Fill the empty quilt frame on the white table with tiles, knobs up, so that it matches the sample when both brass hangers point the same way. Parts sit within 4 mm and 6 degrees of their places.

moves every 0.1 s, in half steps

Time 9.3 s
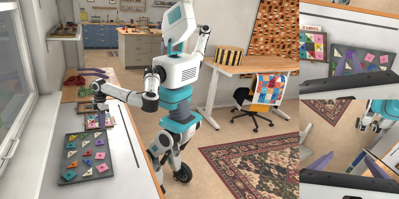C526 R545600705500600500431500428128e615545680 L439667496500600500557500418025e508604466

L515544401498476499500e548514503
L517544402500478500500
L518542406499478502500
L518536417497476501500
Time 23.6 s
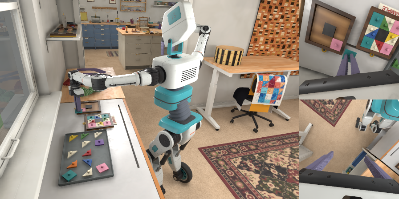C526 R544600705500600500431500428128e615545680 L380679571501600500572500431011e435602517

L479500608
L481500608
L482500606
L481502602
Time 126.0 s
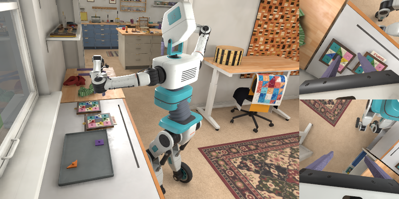C526 R545600705500600500431500428128e615545680 L412660601500600500588500452070e432611530

done
